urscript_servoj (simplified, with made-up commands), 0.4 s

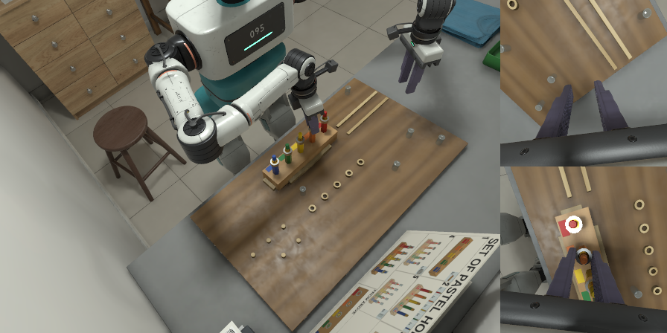R joints 95 18 -90 115 -89 82 -152, 350 17 134, 6 14 -99, 93 -37 0, 25. L joints 98 59 -87 103 96 -98 -72, 453 301 174, 0 -1 -100, -89 45 0, 36. Torso joints 338. Base. Camera 809 -448 970, -48 24 -84, 62 77 -14
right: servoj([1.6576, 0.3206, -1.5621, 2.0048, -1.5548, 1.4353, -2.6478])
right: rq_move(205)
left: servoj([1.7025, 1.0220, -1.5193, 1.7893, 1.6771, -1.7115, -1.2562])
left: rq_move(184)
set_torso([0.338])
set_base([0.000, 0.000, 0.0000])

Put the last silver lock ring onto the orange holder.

right: servoj([1.6193, 0.4099, -1.5588, 2.0988, -1.6381, 1.3501, -2.6340])
right: rq_move(218)
left: servoj([1.7020, 1.0227, -1.5194, 1.7888, 1.6768, -1.7112, -1.2573])
set_base([0.000, 0.000, -0.0003])
